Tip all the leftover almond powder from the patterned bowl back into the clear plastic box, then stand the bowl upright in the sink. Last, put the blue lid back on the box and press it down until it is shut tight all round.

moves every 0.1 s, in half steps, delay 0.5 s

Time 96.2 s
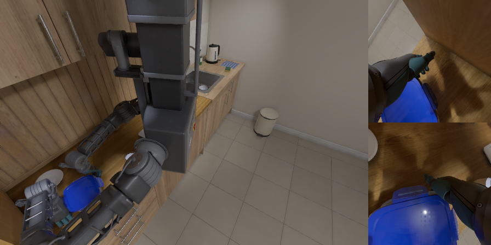C542 R366725373496587451507549587000t565595580i523580605m505585611r487578606e413654450 L352719333466584543448445565000t564404580i523419605m505416611r487422606e415640269

L500502503
Rm500496500
hold
Rm500495500 Lr499501501
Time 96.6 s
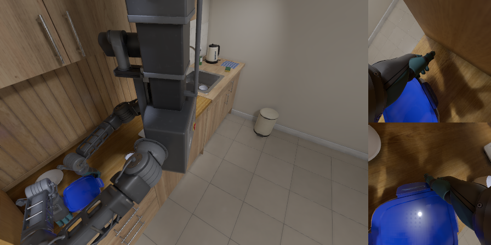C542 R365725370496587451507549587000t565595580i523581605m505586611r487578606e413654446 L352719333466584543448445565000t564404580i523419605m505416611r487422606e415641270

R500498497 L501500501
R501494510 L504498499500498500500
R505490526497498500500m500495499 L507496493
R506484541500496500500m500496499 L510492487500496500500
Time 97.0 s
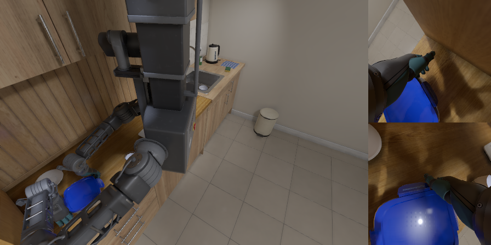C542 R365725370496587451507549587000t565595580i523581605m505586611r487578606e413654445 L352719333466584543448446566000t564404580i523419605m505416611r487421605e415641270

R505478545500496500500m500501500 L514488483r500501500
R504458533m500503500 L523482483
R501440521500498500500 L529478489r501500499
R496444510501492499500m500502500 L530480496
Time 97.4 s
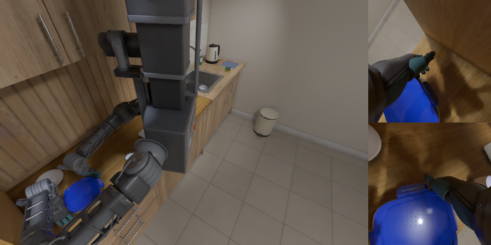C542 R366724371496587450507550586000t565595580i523580605m505583611r487578606e413654446 L352719333466584542447446566000t564404580i523419605m505416611r486421606e415641269

R489460500501482499500 L531486503
R483480491501474501500 L531492512
R478496485501466501500 L529498516500502500500
R476504484503462500500 L528500520
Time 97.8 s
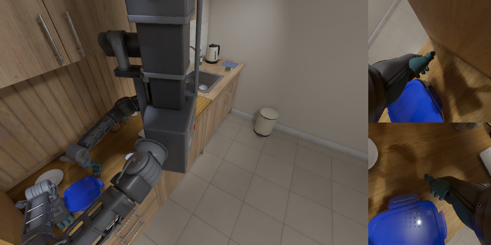C542 R366717379497586450505550586000t565595580i523580605m505583611r487578606e412652457 L356716330465584542447446565000t564404580i523419605m505416611r486422606e419639266

R476504484503464500500 L528498520501502499500
R476502484501464501500 L528498520
R473502484501464501500 L528498520500502500500
R473504484503464503500 L528500520
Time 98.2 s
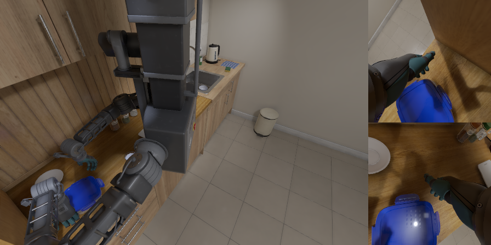C542 R364710379504587451492549587000t565595580i523580605m505584611r487578606e411646458 L363713331465584542447446565000t564404580i523419605m505416611r487422605e422637263

R475504483503462503500 L528500520500502500500
R478504483501464501500 L529500519
R480508485501468501500 L525504517500502500500
R487522490501478501500 L515520513
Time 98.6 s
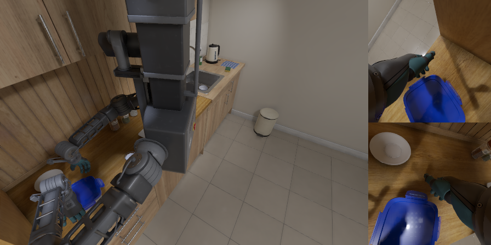C542 R359710376518588456468548582000t565595580i523580605m505584611r487578606e410644451 L369712336466584543447445565000t564404580i523419605m505416611r487422605e422637263

R496536493500490500500 L505534509
R503538494500498500500 L498538507e488508511
R507532490 L494534508
R507524487 L488524511
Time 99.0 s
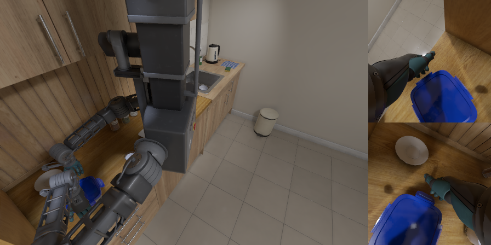C542 R354711372528589463446546570000t565595580i523580605m505584611r487578606e410643444 L375712340466584543449445566000t564404580i523419605m505416611r487422605e422638263

R510518487 L490516513
R513510485e506516492 L488508517i500501500
R513504485e506520492 L485504520r500501501
R516504482r499498500e506516492 L484502518i499502500
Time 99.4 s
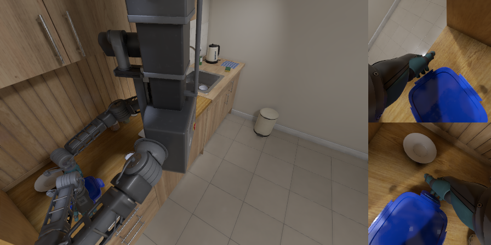C542 R354718370531589466441546566000t565595580i523580605m505584611r487578606e411645440 L376719342467584543449446566000t564404580i523419605m505416611r487422605e421640265

R517506481e504514490 L485502520i499503501m499500499
R516506482r500495500 L487502518i499504501m499501499r500504501
Ri500496501 Li500505502
Ri500494501m500498501r501494500 Li500506502r500505502
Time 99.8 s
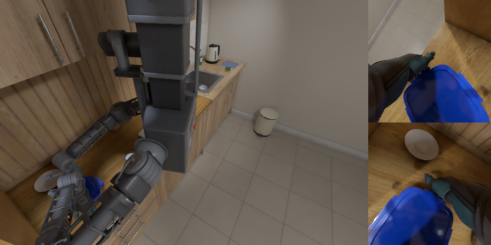C542 R355721368530589467441545567000t565595580i523581605m505584611r487580606e412647438 L374723344467584542448446567000t564404580i524418604m505416611r487420605e418642268

R513504485r500493500 L488500517r500506502
R512504486i500493500m500497501 Li500507502m500502500
R507504493i500493500r500492499 L496502510r500507502
R501502501i500492500 L501500501i500507501
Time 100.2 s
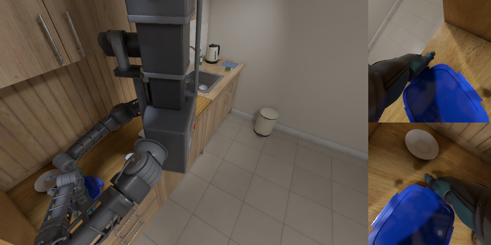C542 R356722368529590467441544568000t565595580i523584605m505586611r486582606e413649437 L374723345468585542448448567000t564404580i523417604m504415611r487419605e416643269

R494496511497502497500r501493499 L507496490503502503500i500506501m501502500
R490486521499506499500i500494499 L510486479501506501500m501500500r501504500
R494466528500518500500i500498499m500501499 L505466470501518501500m500499500
R504452530500530500500i500503500r500503500 L494452470501528501500i500498499r500498499
R515462524499536499500i500505500r500505501 L482462478500534500500i500496499r500496499
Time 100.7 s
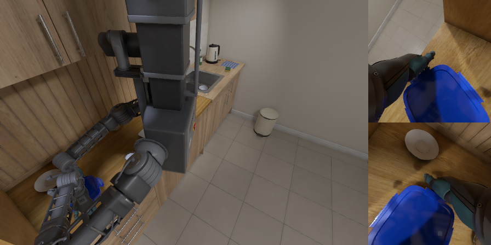C542 R355722368529590467441544567000t565595580i523582605m505584611r486579606e413650437 L374723344468585542448447567000t564404580i523419605m504416611r486421606e417643269

R521480519499536499500 L475480488499536499500
R525490515499536499500 L472490491500538500500
R527490513496536498500 L470490492500538500500i500499500
R527490513496536498500 L470490492500536500500
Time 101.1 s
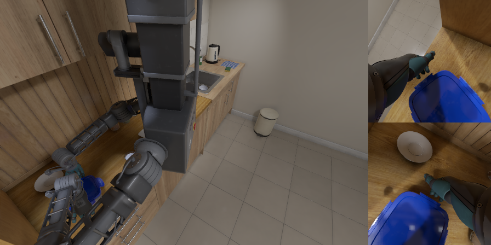C542 R354717373527589464447545572000t565595580i523576605m505583611r487573605e412648442 L375718340471584546456445571000t564404580i523424606m505416611r487426607e421640264

R527492513499538499500 L470492495499536501500
R527494508499538499500e501498521 L470496498499538501500
R528496503496536498500e500496520 L472498502500538500500
R528498503496536498500 L472498505500536500500
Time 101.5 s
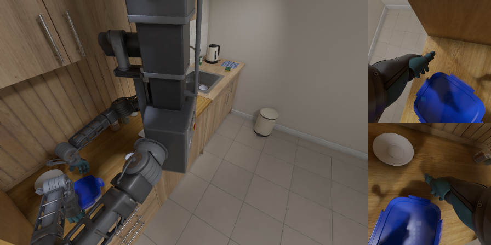C542 R358712377516588456469547583000t565595580i523580605m505584611r487578606e411648450 L371713337485584553477445580000t564404580i523420605m505416611r487422606e423637263

R531502501496536498500 L472500508500536500500
R530500499497536500500 L472500508500536500500
R527498499497536500500 L472500508499536501500
R528500498496536501500 L471500511499536501500
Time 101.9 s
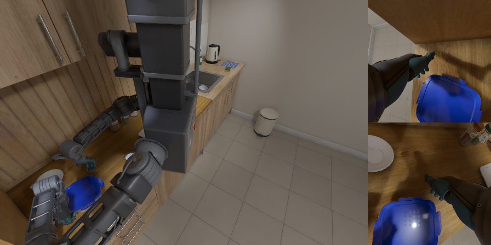C542 R364710379503587451494549587000t565595580i523580605m505584611r487578606e411649456 L365712336500584554500446584000t564404580i523420605m505416611r487422606e421636264

R528500495496538501500 L474500514500536500500e480496517
R524500488497538500500 L478500518501538501500
R522500482497536500500 L481500521500538503500
R522500479499536501500 L484502524499536501500
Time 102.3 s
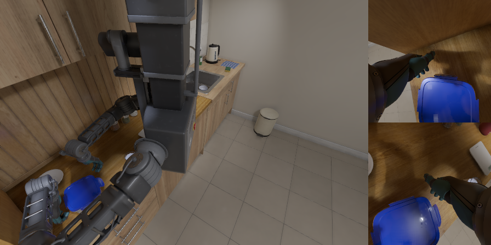C542 R370710379489586450518551584000t565595580i523580605m505584611r487578606e412651459 L359712338516584552523445581000t564404580i523420605m505416611r487422606e418637267

R520500481499536501500 L484502527500536500500
R519502479499536501500 L484502524500536500500
R517506481499532501500 L485506522500532500500
R512520486499522501500 L491522517500522500500
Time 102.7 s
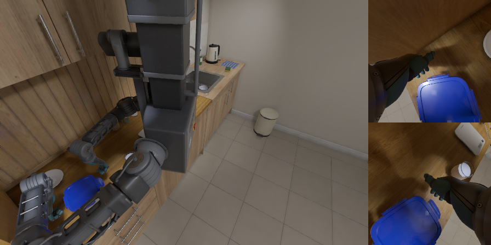C542 R375710377474584453540554574000t565595580i523580605m505584611r487578606e414654461 L354712341529584546545445571000t564404580i523420605m505416611r487422606e413637270

R504536493499510501500 L498536510500510500500
R497538494e502506493 L507538507
R493534493e495492491 L510532507
R489524491500500500500 L510524510
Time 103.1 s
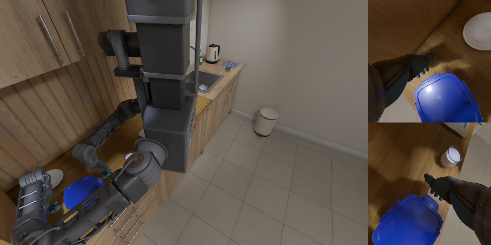C542 R379710373461583460558555560000t565595580i523580605m505584611r487578606e415657457 L351712346541584536562445556000t564404580i523420605m505416611r487422606e408638275

R486516491 L513518510
R486510488 L515510510
R485506487 L515506513
R486502488 L515504513
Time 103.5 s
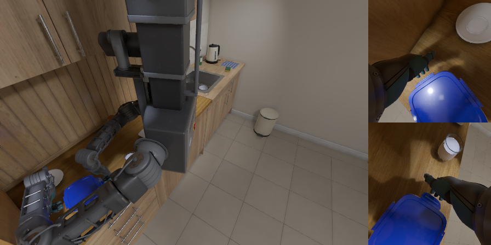C542 R379717371458583463561556555000t565595580i523580605m505584611r487578606e416660455 L351719348544584533566445551000t564404580i523420605m505416611r487422606e406641278

R486502491 L517506514
R489502491i500498501 Lr500503501
Rm500500501r500497500 L511504509i500503499
Ri500497501r500496500 Li500503500r500504500
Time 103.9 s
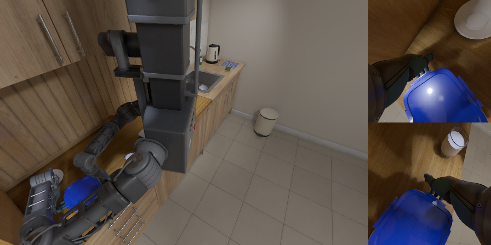C542 R376721369458583463562556556000t565595580i523581605m505584611r487579606e415659452 L353722350543584533566446552000t564404580i523419605m505416611r487421605e406642279

Ri500496501r500495500 Li500504500m501502500r500505500
hold
R499500499i500495501m501499500r500494500 L506504503r500506500
R504500504 L499502499500500500500i500505500m500502500
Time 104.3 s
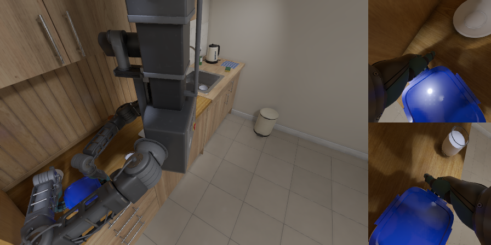C542 R375721368459583463562555556000t565595580i523583604m505584611r487581606e415658450 L355722351543584533567446552000t564404580i523417605m504415611r487419606e406643279

R513500510m500499500 L492502494m500502500r500506500
R518496516i500497500r500496500 L483496488499500501500
R522480520i500501499r500501500 L480480485i499500500m500499500
R522462517497500503500i500502499r500503500 L485462487497500503500i500498500r500498500
R520442515494500506500 L490442490496500504500r500496500
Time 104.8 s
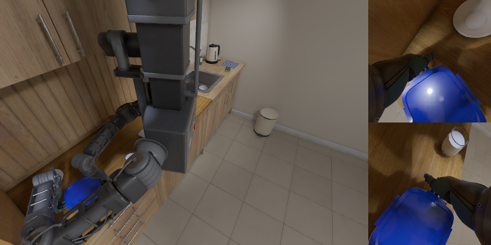C542 R376721369459583463562555556000t565595580i523581605m505584611r487579606e415658450 L354723350543584533567446551000t564404580i523419605m505416611r487421606e406643279

R522428515494500506500 L497428491497500506500i500498500
R531420512494500506500i500501500 L505418487i500499500e510464479
R541418508494500506500 L512414483
R547418508494500506500 L515412480
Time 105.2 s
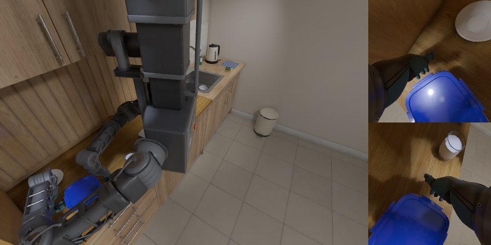C542 R380718372458582462561557555000t565595580i523578605m505584611r487576606e415659455 L351720348542585532567447552000t564404580i523422605m505416611r487426606e406642279

R549420508494500506500e488454522 L516414479
R542434507497500506500e487450518 L516426482
R531450506498500504500 L510444487
R517474503 L506472492
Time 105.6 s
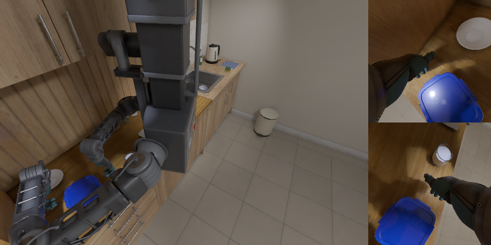C542 R386702375454578459558562552000t565595580i523580605m505584611r487578606e414654463 L351704345539587531569450553000t564404580i523420605m505416611r487422606e408636275

R506492500 L501492499
hold
hold
hold
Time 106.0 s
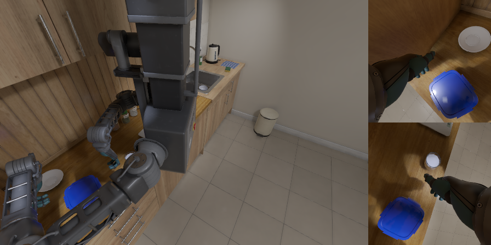C542 R395686376450575456555566550000t565595580i523580605m505584611r487578606e412646468 L354687341539587531569450553000t564404580i523420605m505416611r487422606e412630270

hold
hold
hold
hold
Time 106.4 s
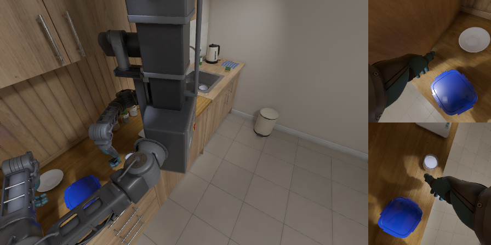C542 R396683376450575456555567550000t565595580i523580605m505584611r487578606e412645469 L355684341540587531569450553000t564404580i523420605m505416611r487422606e413629270

hold
hold
hold
hold
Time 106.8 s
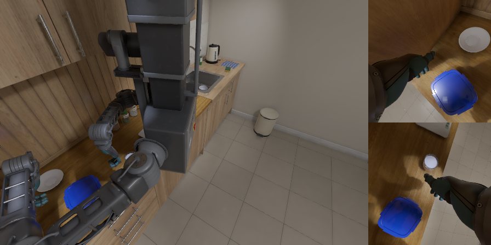C542 R396683376450575456555567550000t565595580i523580605m505584611r487578606e412645469 L355685341540587531569450553000t564404580i523420605m505416611r487422606e412629270

hold
hold
hold
hold
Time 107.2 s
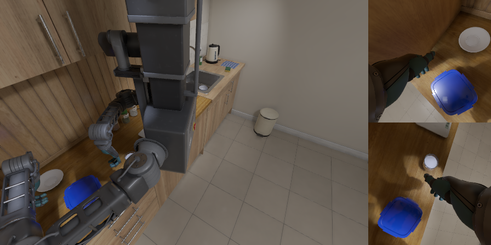C542 R396683376450575456555567550000t565595580i523580605m505584611r487578606e412645469 L355685341540587531569450553000t564404580i523420605m505416611r487422606e412629270

done
